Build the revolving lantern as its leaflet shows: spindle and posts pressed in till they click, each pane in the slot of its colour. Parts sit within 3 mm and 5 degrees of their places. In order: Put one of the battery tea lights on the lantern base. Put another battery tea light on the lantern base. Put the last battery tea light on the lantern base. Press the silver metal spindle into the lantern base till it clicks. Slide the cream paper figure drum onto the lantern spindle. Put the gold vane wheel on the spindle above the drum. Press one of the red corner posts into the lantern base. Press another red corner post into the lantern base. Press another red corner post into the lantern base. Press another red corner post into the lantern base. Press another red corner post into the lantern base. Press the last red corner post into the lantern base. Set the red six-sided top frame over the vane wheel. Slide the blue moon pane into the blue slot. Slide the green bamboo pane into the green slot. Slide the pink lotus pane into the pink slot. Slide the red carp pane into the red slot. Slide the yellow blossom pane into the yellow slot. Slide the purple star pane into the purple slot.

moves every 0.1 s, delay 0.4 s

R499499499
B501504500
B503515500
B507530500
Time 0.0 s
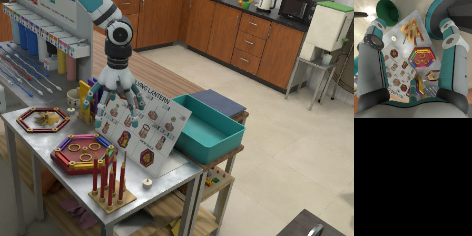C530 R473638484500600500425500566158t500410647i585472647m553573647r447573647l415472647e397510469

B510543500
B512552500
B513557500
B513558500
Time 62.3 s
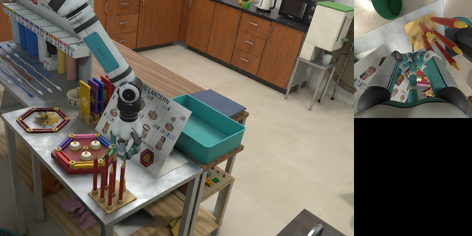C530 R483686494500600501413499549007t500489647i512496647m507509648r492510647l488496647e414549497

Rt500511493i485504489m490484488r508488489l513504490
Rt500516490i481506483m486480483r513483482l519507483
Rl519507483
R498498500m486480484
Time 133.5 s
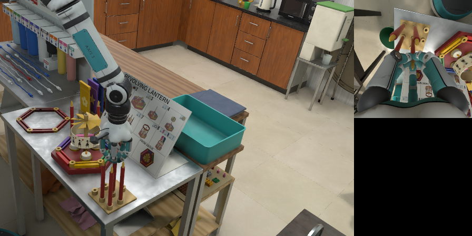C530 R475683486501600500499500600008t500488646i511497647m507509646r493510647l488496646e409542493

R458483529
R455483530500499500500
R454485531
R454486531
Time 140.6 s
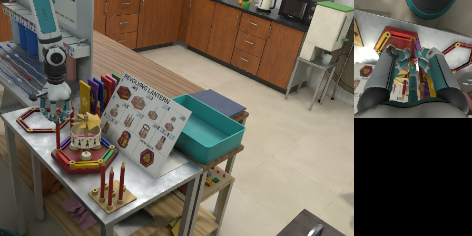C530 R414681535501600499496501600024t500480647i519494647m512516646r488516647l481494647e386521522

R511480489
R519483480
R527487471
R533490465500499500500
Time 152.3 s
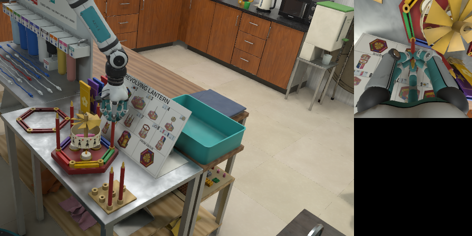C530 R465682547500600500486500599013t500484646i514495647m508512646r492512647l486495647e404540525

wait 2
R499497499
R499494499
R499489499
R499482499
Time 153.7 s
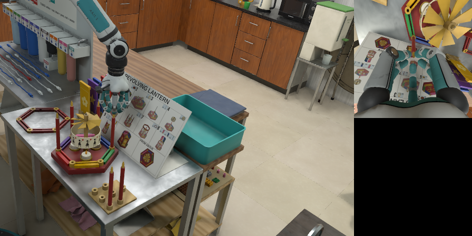C530 R465671546500600500486500599024t500481646i519494646m512516646r488516647l481494646e400534522

R514495450499505500500
R514499449499506500500
R514503449499506500500
R515507450500506500500
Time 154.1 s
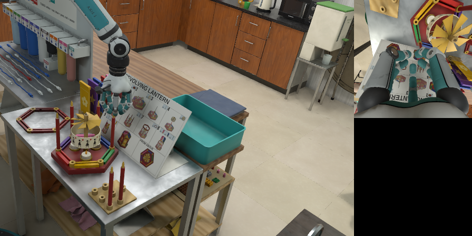C530 R469665528501600501491499600024t500481646i519494646m512516646r488516647l481494646e399530512

R514510452500505500500
R514511455499504500500
R512512460499504499500
R510512466
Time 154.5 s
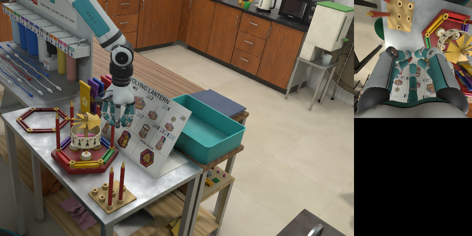C530 R475665506500600500500500600024t500481646i519494646m512516646r488516647l481494646e402533502

R508510471500502499500
R506508477500502500500
R504507483
R502505491
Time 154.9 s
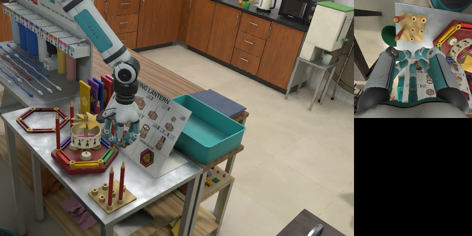C530 R481671488500600500506500600024t500481646i519494646m512516646r488516647l481494646e407539493

R500503496
R499501498
hold
hold
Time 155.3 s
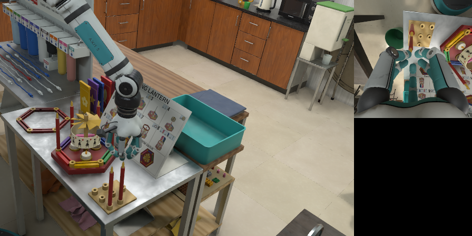C530 R483675479500600501508499600024t500481646i519494646m512516646r488516647l481494646e409543489

hold
hold
hold
R498499500
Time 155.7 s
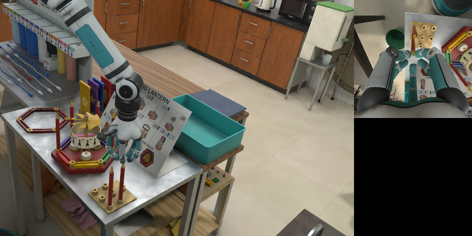C530 R483676478500600500508500600024t500481646i519494646m512516646r488516647l481494646e410543489

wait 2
R498502501499501500500
R498507501
R499514501500501500500
R499519500
R499518500
R498514500i499501500m499499500r501499500
R498509500t500504500i496502500m497496500r503496500l504501500
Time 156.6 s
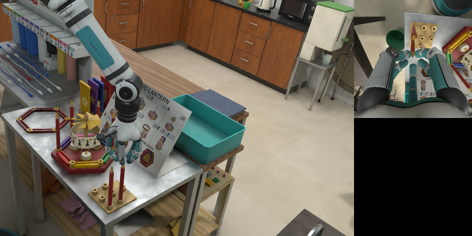C530 R483679478500600500509500600024t500481646i519494646m512516646r488516647l481494646e411545489

R498506500
Rt500504500i495501500m497496500r503496500l504502500
R499500500t500504500i495501500m497496500r503496500l504502500
Rt500504500i495501500m497496500r503496500l504502500
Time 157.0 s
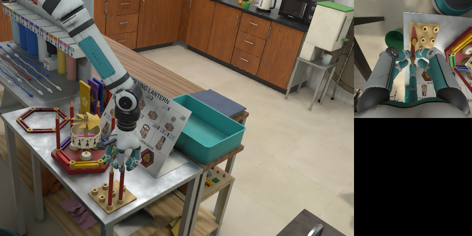C530 R483686478500600500510500600021t500481646i518494647m511515647r489515647l482494646e413549489

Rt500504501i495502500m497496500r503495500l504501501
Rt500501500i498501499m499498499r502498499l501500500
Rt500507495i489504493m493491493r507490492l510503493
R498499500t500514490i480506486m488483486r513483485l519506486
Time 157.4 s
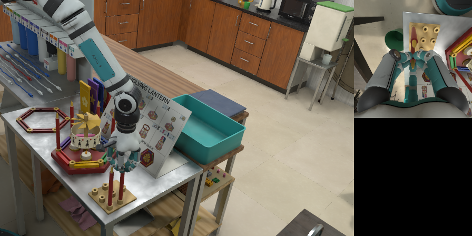C530 R483687478500600500510500600012t500486646i513496647m508511647r492511647l486496647e414550489

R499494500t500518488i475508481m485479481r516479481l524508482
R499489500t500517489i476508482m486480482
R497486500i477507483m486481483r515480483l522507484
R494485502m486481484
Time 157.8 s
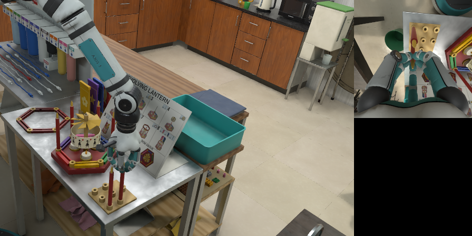C530 R483687478500600500510500600008t500487646i511496646m507510646r492510647l488496646e414550489

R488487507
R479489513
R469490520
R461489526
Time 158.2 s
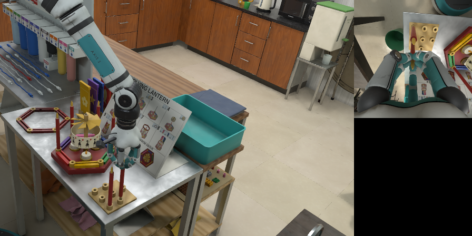C530 R483682479500600500510500600007t500488646i511496646m507509646r493509646l488496646e412546489

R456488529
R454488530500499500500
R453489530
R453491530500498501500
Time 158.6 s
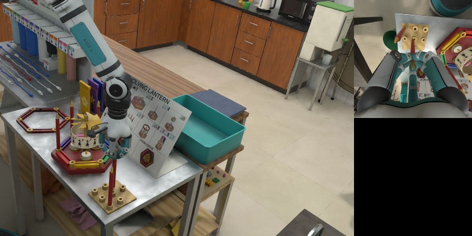C530 R471678487500600500510500600007t500488646i511496646m507509646r493510646l488496646e406537493

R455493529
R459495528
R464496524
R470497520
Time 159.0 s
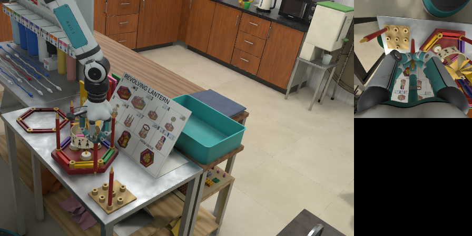C530 R452674501500600499508501600007t500488646i511496646m507509646r493510646l488496646e396526501

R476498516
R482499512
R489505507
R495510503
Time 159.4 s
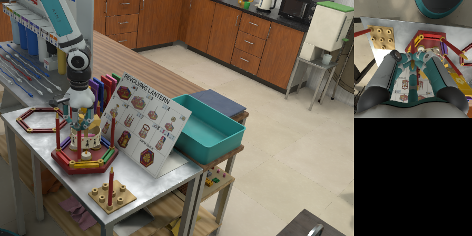C530 R437672512500600499507501600007t500488646i511496646m507509646r493510646l488496646e388520506

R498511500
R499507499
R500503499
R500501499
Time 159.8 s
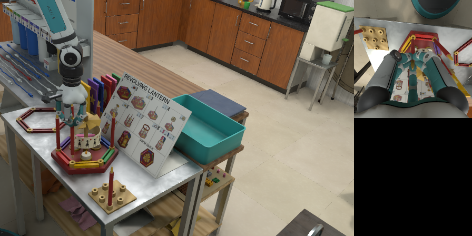C530 R432674516500600499507501600007t500488646i511496646m507509646r493510646l488496646e388520509

hold
hold
hold
hold
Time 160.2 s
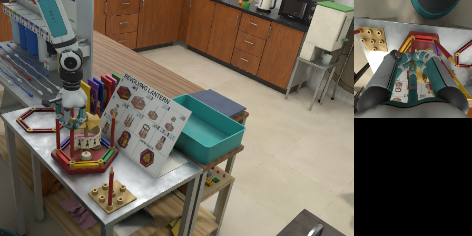C530 R432676516500600499507501600007t500488646i511496646m507509646r493510646l488496646e390522509

hold
R499500499t500517489i476506483r514480483l523506484
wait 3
R500500499
R500503500
R500505500
R499505500
R499505500
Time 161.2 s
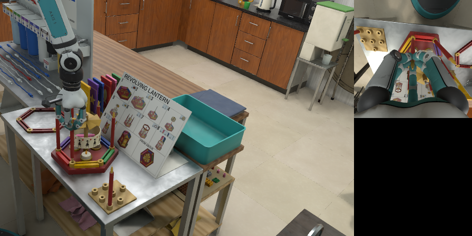C530 R432677516500600499507501600007t500488646i511496646m507509646r493509646l488496646e390522509

R499505500
R500505500
R499505499
R499505499
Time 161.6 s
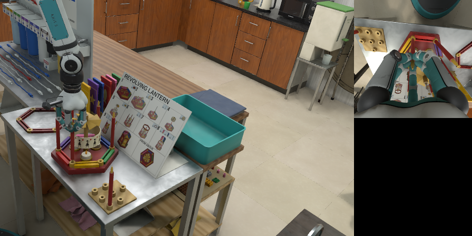C530 R432679516500600499507501600007t500488646i511496646m507509646r493509646l488496646e392523509

R499505499
R499505499500500499500
R499505499m487481485l523506484
R499507500
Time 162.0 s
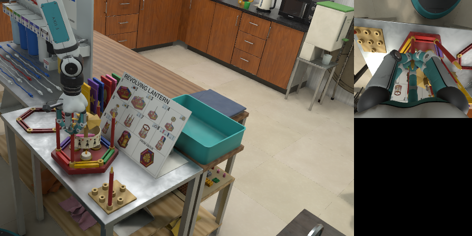C530 R433681516500600499507501600007t500488646i511496646m507509646r493509646l488496646e394525510

R499509500
R499509500i477508483m485480483r515480483l523507484
hold
R499507500
